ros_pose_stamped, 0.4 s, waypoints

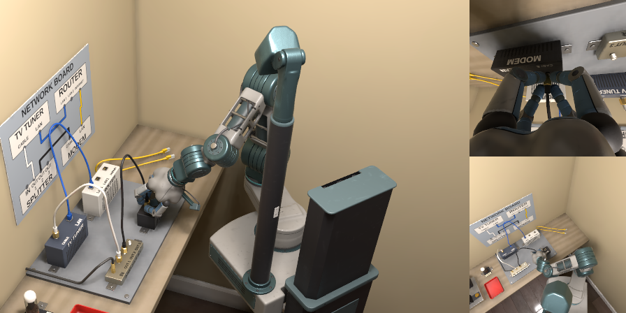R 315 301 91, 51 28 -81, 15 90 41, 18, tips 0 -18 157, 19 0 157, 0 18 157, -19 0 158. Base. Camera -910 912 1312, 64 -47 -61, -55 -83 7
pose: {position: {x: 0.3148, y: 0.3008, z: 0.0913}, orientation: {x: 0.130, y: 0.943, z: 0.184, w: 0.246}}
gripper: {position: 0.0175}
thumb: {thumb_x: 0.0000, thumb_y: -0.0181, thumb_z: 0.1571}
index: {index_x: 0.0189, index_y: 0.0000, index_z: 0.1570}
middle: {middle_x: 0.0000, middle_y: 0.0184, middle_z: 0.1569}
ring: {ring_x: -0.0188, ring_y: 0.0000, ring_z: 0.1576}
base: {forward: 0.0000, left: 0.0000, turn_left: 0.000}

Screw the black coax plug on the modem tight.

pose: {position: {x: 0.3172, y: 0.2987, z: 0.0938}, orientation: {x: -0.183, y: 0.935, z: 0.252, w: 0.170}}
gripper: {position: 0.0232}
thumb: {thumb_x: 0.0000, thumb_y: -0.0206, thumb_z: 0.1569}
index: {index_x: 0.0221, index_y: 0.0000, index_z: 0.1570}
middle: {middle_x: 0.0000, middle_y: 0.0216, middle_z: 0.1568}
ring: {ring_x: -0.0217, ring_y: 0.0000, ring_z: 0.1574}
base: {forward: 0.0001, left: 0.0000, turn_left: 0.000}
